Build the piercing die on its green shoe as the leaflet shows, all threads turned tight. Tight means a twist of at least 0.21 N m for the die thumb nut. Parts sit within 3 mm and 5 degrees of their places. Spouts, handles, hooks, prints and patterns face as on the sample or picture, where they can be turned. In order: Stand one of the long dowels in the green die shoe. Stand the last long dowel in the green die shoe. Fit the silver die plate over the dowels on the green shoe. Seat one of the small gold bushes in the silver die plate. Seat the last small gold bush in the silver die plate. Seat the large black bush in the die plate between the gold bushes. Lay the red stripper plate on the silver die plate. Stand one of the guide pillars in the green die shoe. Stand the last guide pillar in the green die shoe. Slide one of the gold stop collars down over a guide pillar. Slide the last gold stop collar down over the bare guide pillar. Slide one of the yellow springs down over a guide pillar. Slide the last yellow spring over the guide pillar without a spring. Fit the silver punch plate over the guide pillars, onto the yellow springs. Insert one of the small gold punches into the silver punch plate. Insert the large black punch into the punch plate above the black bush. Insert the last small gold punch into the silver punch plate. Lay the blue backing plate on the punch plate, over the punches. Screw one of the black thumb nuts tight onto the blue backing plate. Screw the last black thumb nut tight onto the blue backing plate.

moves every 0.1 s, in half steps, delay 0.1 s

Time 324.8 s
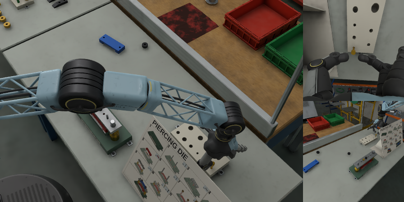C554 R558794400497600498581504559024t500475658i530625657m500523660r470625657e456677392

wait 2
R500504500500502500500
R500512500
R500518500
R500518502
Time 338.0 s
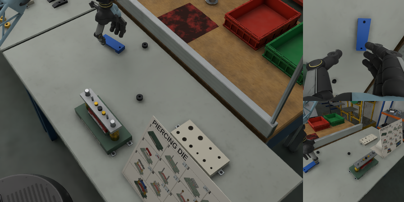C554 R451788561501600500565499576064t500454676i530541678m500541678r470541678e409651477

R500560546t500501500i500501500m500501500r500501500
R500548524
R501530508
R500516500
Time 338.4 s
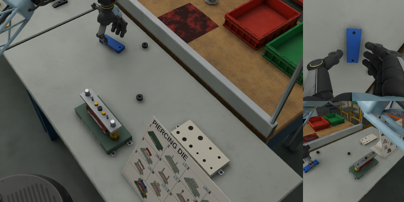C554 R451800572501600500564499577062t500456676i530541678m500541678r470541678e410664486

R500506498
hold
hold
hold
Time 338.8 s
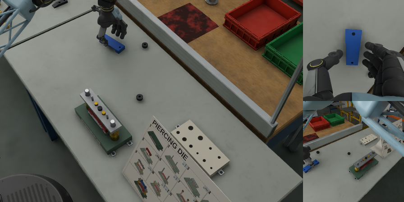C554 R451802572501600501564498577062t500456676i530541678m500541678r470541678e410665486

R500500500
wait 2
R498508500
R498516500
R498524500
R500524500
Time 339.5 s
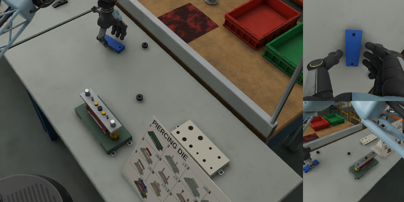C554 R450804572501600501564498577062t500456676i530541678m500541678r470541678e410666487

R498522500
R500518500t500502500i500498500m500498500r500498500
R500512500t500505500i500495500m500495500r500495500
R500506498m500495500
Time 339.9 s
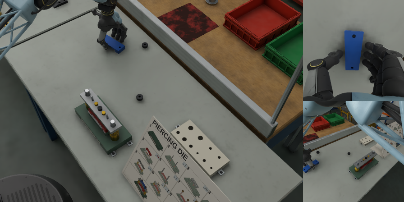C554 R450808572501600501564498577061t500457676i530541678m500541678r470541678e411669488

R500502498t500505500i500495500m500495500r500495500
Rt500505500i500495500m500495500r500495500
Rt500505500i500495500m500495500r500495500
Rt500505500i500495500m500495500r500495500
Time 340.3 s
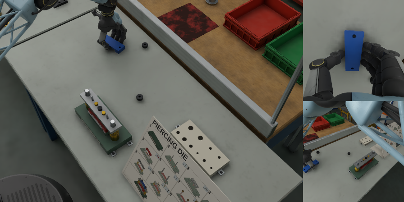C554 R450809572501600501564498577049t500462676i530534678m500534678r470534678e411669488

Rt500501500i500495500m500495500r500495500
Rt500501500i500499500m500499500r500499500
Rt500514496i500494498m500494498r500494498
Rt500527491i500488496m500487496r500488496
Rt500536486i500482495m500482495r500482495
Rt500534487m500482495
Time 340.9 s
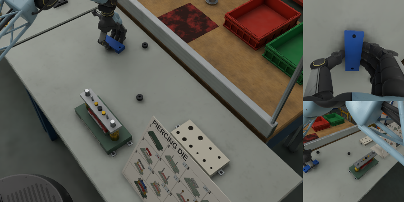C554 R450809572501600501564498577042t500465675i530531678m500531678r470531678e411669488

Rt500534487i500482495r500482495
hold
Rm500482495
R500496502
hold
R500496500
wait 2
R501482492
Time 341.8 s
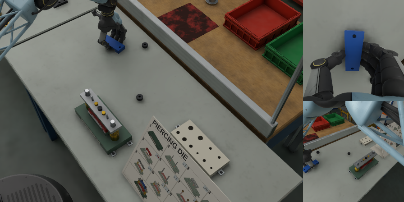C554 R450809572501600501564498577042t500466675i530531678m500531678r470531678e411669488

R500468478
R500454450502502500500
R499446422
R500444404500504500500
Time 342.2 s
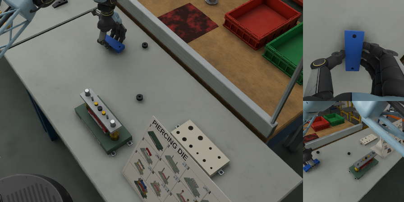C554 R450805568502600502564498577042t500466675i530531678m500531678r470531678e411663485

R499446396500506500500
R499450392498508502500e500420430
R499450390498508502500e500426428
R501450390498506502500
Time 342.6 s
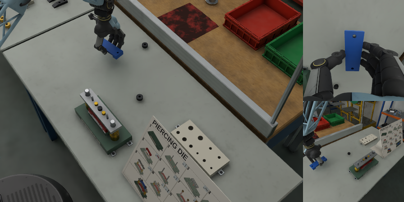C554 R450795548502600502567497574042t500466675i530531678m500531678r470531678e410646472

R499450392500506500500
R499450390498508500500
R499452390498508502500
R499454390498508502500
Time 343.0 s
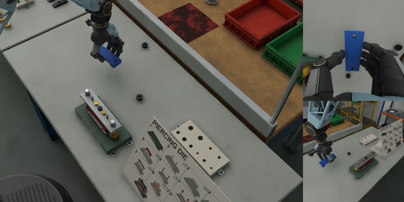C554 R450786526502600502570497571042t500466675i530531678m500531678r470531678e408632458

R501454390500506502500
R501452388498506502500
R499454390498508502500
R499456390498508500500
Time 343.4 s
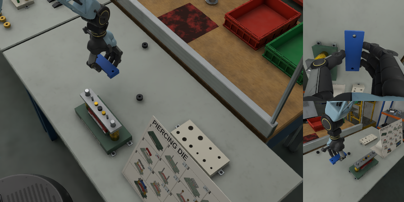C554 R450778504502600502574497568042t500466675i530531678m500531678r470531678e404620443

R499458390498506500500
R501458388498506500500
R501462388500508502500
R500466386500508502500
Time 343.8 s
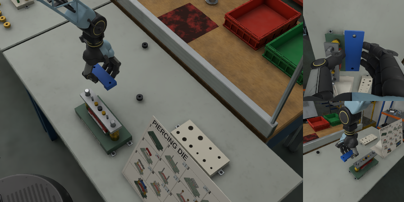C554 R450770482502600502577497564042t500466675i530531678m500531678r470531678e397611429

R500472386498506502500
R499484398498504500500
R499496416
R501510442
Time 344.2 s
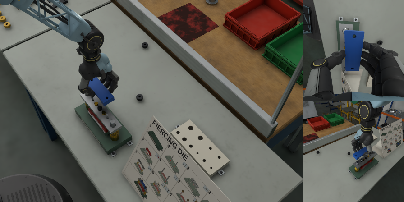C554 R449765460502600502580497560042t500466675i530531678m500531678r470531678e391605417

R501514466
R501514486
R498506498
R498500500
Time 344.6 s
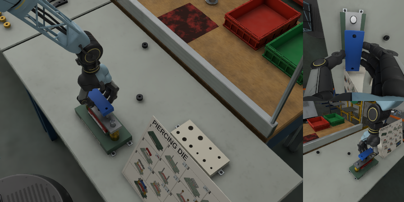C554 R450768451502600502580497560042t500466675i530531678m500531678r470531678e392605414

hold
hold
R500496500
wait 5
R498498500
hold
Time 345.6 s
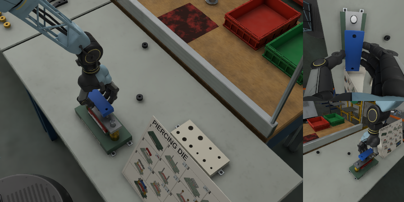C554 R449769451502600501580498560042t500466675i530531678m500531678r470531678e392605414

hold
hold
R500498498
R498504498
R498506498
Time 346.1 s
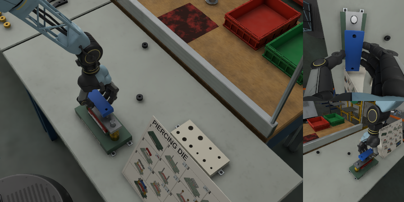C554 R449769451502600501580498560042t500466675i530531678m500531678r470531678e393605414

R498506500
R500504500
R500504498
R500504498
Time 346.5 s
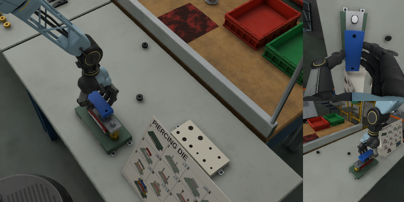C554 R449771451502600501580498560042t500466675i530531678m500531678r470531678e394606415

R500504500500502502500
R500504500
R500504500500500500500
hold
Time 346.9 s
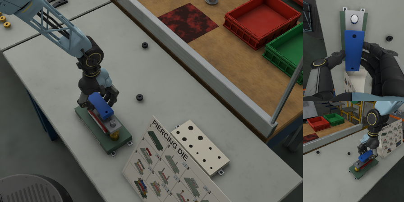C554 R449773451501600501580498560042t500466675i530531678m500531678r470531678e396607415

R498498500
hold
hold
R500508500
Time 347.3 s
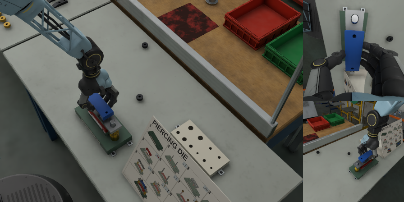C554 R449774451502600501580498560042t500466675i530531678m500531678r470531678e396607416

R500520500
R500524500
R500514500
R498508500
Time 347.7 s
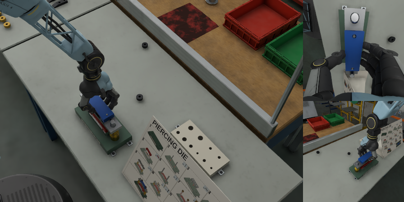C554 R449778451501600501580498560042t500466675i530531678m500531678r470531678e399609417

R500506500
R500504500
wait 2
Rt500517495i500491498m500490498r500491498
Rt500499500i500499500m500499500r500499500
R498498500i500501500m500501500r500501500
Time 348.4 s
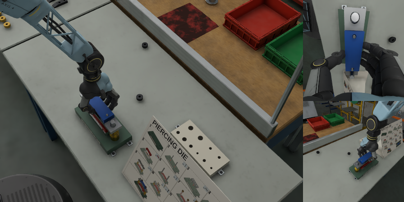C554 R449779451502600501580498560043t500466675i530531678m500531678r470531678e400610418

hold
R498496498t500501500i500501500m500501500r500501500
R500490498t500500499i500501500m500501500r500501500
R500468500t500496500i500505500m500505500r500505500
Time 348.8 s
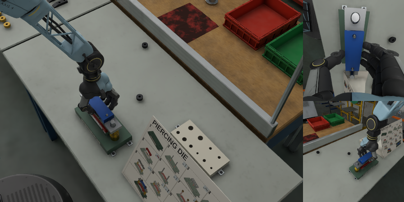C554 R449779451502600501580498560047t500463676i530533678m500533678r470533678e400610418

R500452500t500491500i500510500m500510500r500510500
R500458500i500508500m500508500r500508500
R500480500t500496500
R502496500i500501500m500501500r500501500
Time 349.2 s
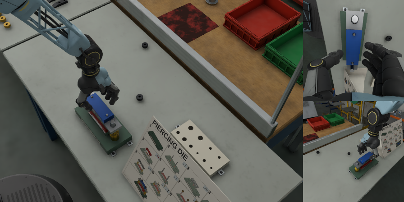C554 R449771451502600501580498560062t500456676i530541678m500541678r470541678e394606415

hold
hold
hold
hold
Rt500498501i500505501m500503500r500505501
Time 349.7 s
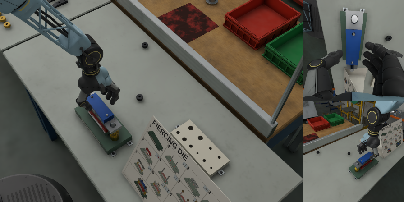C554 R449771451502600501580498560062t500456676i530541678m500541678r470541678e394606415

Rt500486504i500519502m500514503r500519502
Rt500468505i500555496m500532504r500555496
Rt500457500i500561490m500540500r500561490
Rt500468498i500558478m500534497r500558478
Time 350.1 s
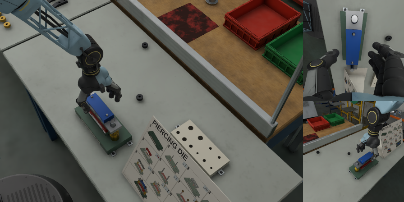C554 R449771451502600501580498560105t500436681i530578680m500564682r470578680e394606415

Ri500528485m500519496r500528485
Rt500490497i500516489r500516489
Ri500509493r500509493
hold
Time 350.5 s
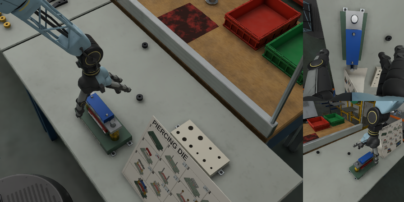C554 R449771451502600501580498560153t500411677i530620661m500590679r470620661e394606415

R503494510t500501499m500497500
R510482527t500506500m500494500
R519478556500490500500t500509499m500491499
R529486585500476500500t500510499m500490499e526516520
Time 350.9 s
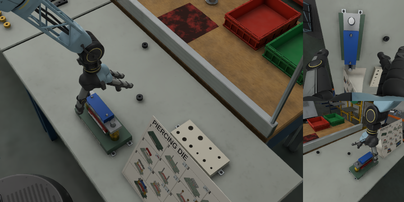C554 R450769454502600501580498560149t500413677i530625657m500585679r470625657e394606415

R537500603500460500500t500509499m500490499
R541510610500450502500t500508500m500490500
R539516610500442502500t500507500m500490500
R537518609500438500500t500507500m500489500
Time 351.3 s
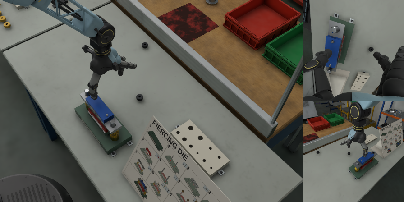C554 R458769475500600501559499581125t500423676i530625657m500572678r470625657e401611421

R537520607502438498500t500507499m500489500
R539520608502440498500t500507499m500489500
R539522608502440500500t500508499m500489500
R539524608500440500500t500508500m500489500
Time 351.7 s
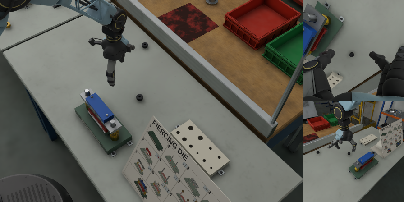C554 R465773496499600501520499598104t500432676i530625657m500558678r470625657e414622429

R539526608500440498500t500509500m500488500
R539524606502440498500t500509500m500488500
R537526605502440498500t500510500m500488500
R539528606500440498500t500509500m500488500
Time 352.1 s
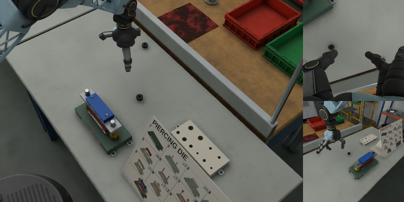C554 R473778518498600500478499597080t500441676i530625657m500544678r470625657e425636438

R537530605500438498500t500509500m500489500
R537532607500438498500t500510500m500495500
R537534603502440498500t500511500m500496500
R537536603502440498500t500512500
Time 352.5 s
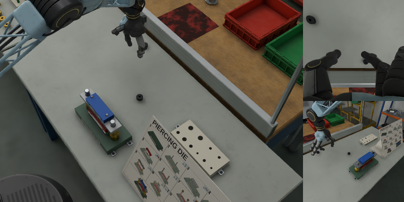C554 R481784539498600499439500579059t500451676i530625657m500534678r470625657e434655449

R536540601502442498500t500512500
R536544597500446498500t500503500m500495499
R533548589500456496500m500499500
R526550574502472496500t500502500
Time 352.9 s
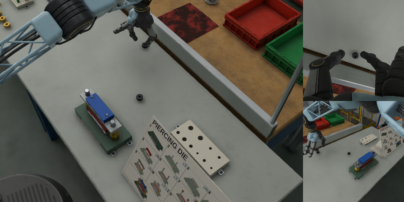C554 R488792559498600499413499549046t500461676i530625657m500530678r470625657e437678463

R518548554502486498500t500505500m500502501
R511540533
R507528517t500505499i500499501m500492498r500499500
R503516506t500502500i500499500m500501500r500500499
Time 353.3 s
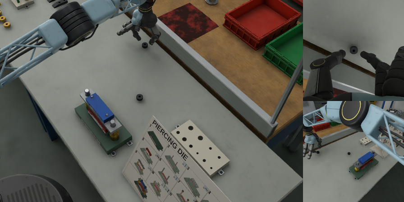C554 R492801569498600499409499541044t500465676i530625657m500531678r470625657e434696475

Rm500502500
R500502500i500501499r500503497
Ri500503497r500503497
Ri500503497r500503497
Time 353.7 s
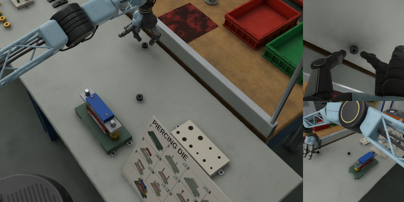C554 R492802569499600499409499541042t500466676i530621661m500531678r470620661e434698476

Ri500505496r500503497
Rr500503497
Ri500505496r500503497
Ri500504497r500503497
Ri500502498
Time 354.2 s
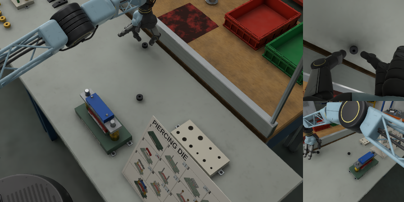C554 R492802569499600499409500541042t500466676i530623659m500532678r470617664e434698476

R500500500r500505496
R498506500500500498500r500506495
R496516502i500502498r500505496
R496522502r500505496
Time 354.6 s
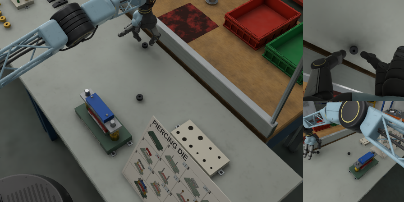C554 R492803569500600500409500541042t500466676i530623659m500532678r470619662e434698476

R498526502r500505496
R498524500r500505496
R498520500t500501500i500502498m500499500
R500512500t500505500m500496500
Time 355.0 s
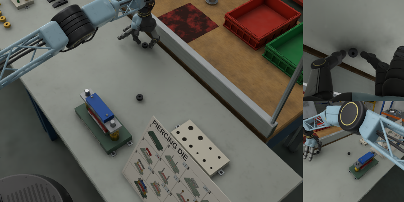C554 R491808570500600499409500541042t500466676i530623659m500532678r470624658e434701477

R500508500
Rt500505500m500495500
Rt500505500m500496500
Rt500505500m500496500
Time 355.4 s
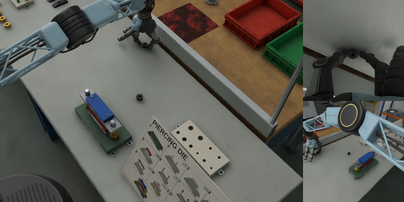C554 R491809570500600500409500541033t500471676i530622659m500527678r470623659e434702477

Rt500505500m500496500
Rt500505500m500496500
Rt500501500m500498500
Rt500505498i500501499m500492497r500499500
Rt500509497i500496503m500485495r500496503
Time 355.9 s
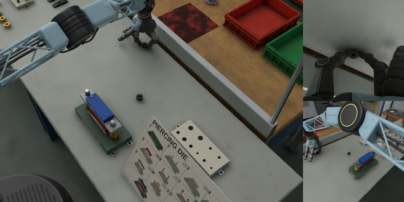C554 R491809570500600500409500541027t500475676i530622659m500524678r470623659e434702477

Rt500511496i500493506m500482494r500493506
R498492496t500511496i500492506m500482494r500493505
R495480490t500512496i500494504r500495504
R488466473500498498500i500495503r500496503e519446465
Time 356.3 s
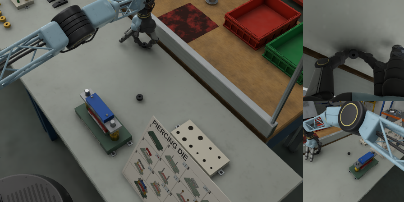C554 R491809569500600499409500541024t500476676i530613667m500522678r470612667e434701477

R476460450500494500500i500494504r500494504e523416442
R468454427500490500500i500492505r500497502e524394426
R459450412500484502500
R456450406500480502500r500498501
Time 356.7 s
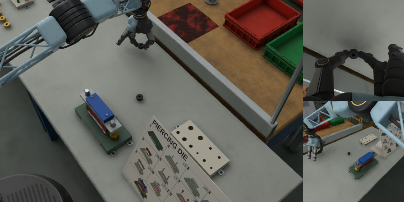C554 R486801558502600500407502537024t500476676i530605672m500523678r470608671e438686467

R454452404500478502500
R454454402500476502500i500498501
R454454402500476502500r500497501
R454454402498478504500
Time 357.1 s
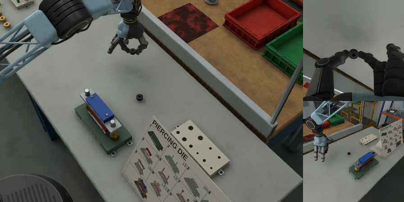C554 R477792539502600500402502522024t500476676i530602674m500523678r470605672e439664450

R454454402498478504500i500498501r500496502
R454454402498476502500r500494503
R454454402500476502500
R454456402498476502500e479436416
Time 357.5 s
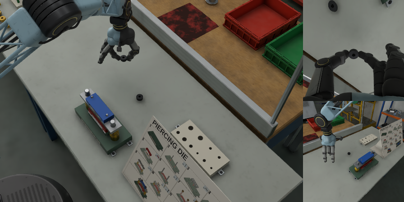C554 R468783520501600500400501506024t500476676i530600674m500523678r470599674e436648434

R454458402498478502500i500498500r500497501
R454458402498478502500
R454458402500478502500i500498501r500498501
R454460402500476504500i500497501
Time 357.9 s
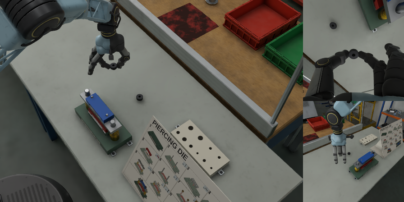C554 R458775500502600500400501491024t500476675i530598675m500523678r470596676e429634417

R454464398498476504500
R452466398498478502500
R452470398498478502500
R454478404500482502500
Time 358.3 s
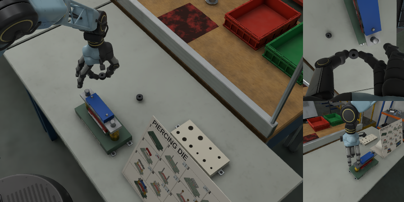C554 R449768480501600500403501475024t500476675i530595676m500523678r470595676e420622401

R461492412500488502500
R470504431500494502500
R480514456
R490518477
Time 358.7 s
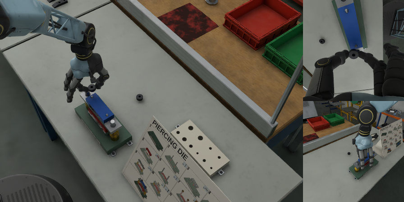C554 R441767464501600500405501468024t500476675i530595676m500523678r470595676e410615390

R497514492
R498508498
R500502500
hold
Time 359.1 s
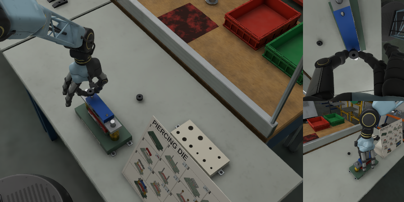C554 R440769462500600500405500468024t500476675i530595676m500523678r470595676e410615389

hold
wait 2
R502504500498498500500
R502510498498498498500
R502512498
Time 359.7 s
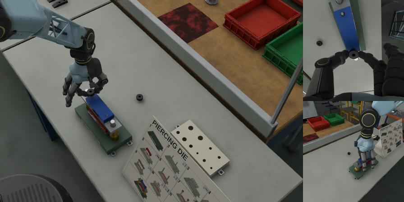C554 R440770462500600499406500467024t500476675i530595676m500523678r470595676e410615390

R500510498
R500508500
R500508502
R500506500
